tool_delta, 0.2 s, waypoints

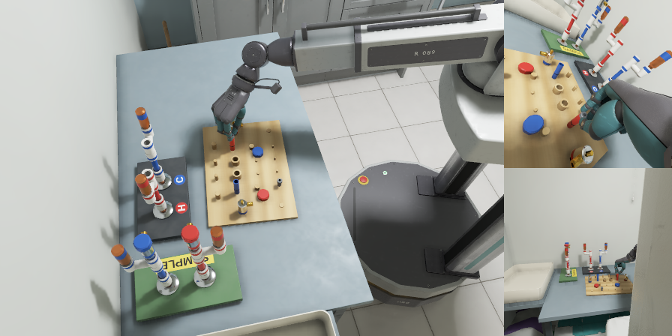R -73 904 714, -5 99 -9, -68 -10 -73, 4, tips 16 39 122, 24 63 123, 6 53 122, -8 29 67, -17 31 59. Base. Camera 1803, -1 84 55, 100 2 0

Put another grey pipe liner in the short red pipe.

R500500500500500500496t501505499i499496499m500500500r500500498l501500501 B500500500
